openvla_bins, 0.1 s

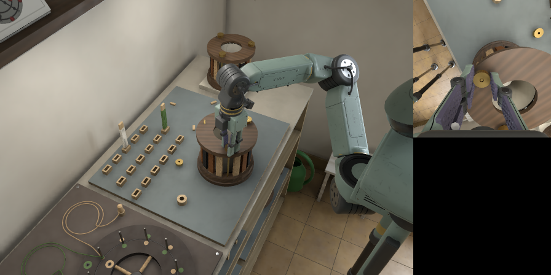R 69 24 1163, 0 70 72, -67 -53 52, 25. Base. Camera 1916, 0 -70 -72

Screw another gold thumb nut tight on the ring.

128 128 128 128 112 111 86 128 128 128
